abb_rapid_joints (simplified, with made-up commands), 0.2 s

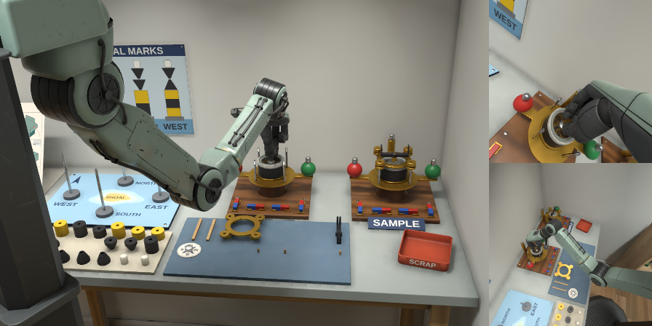R joints -6 34 80 15 -81 -23, 757 146 143, 0 0 -100, 85 52 0, 5, tips 19 43 148, 31 67 150, 8 67 150, -13 48 78. Torso joints 666. Base. Camera -397 -781 878, 66 59 -46, 64 -76 -6
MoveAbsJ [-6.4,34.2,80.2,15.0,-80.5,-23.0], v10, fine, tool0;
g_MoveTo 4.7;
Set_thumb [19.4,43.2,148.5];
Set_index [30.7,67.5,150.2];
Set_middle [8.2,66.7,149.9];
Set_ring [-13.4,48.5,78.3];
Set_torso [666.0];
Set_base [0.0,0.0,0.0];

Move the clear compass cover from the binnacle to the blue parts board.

g_MoveTo 0.0;
Set_thumb [20.5,55.7,144.0];
Set_index [29.8,61.3,147.4];
Set_middle [7.4,61.6,147.2];
Set_ring [-13.4,48.5,74.3];
Set_base [-0.1,0.0,0.0];
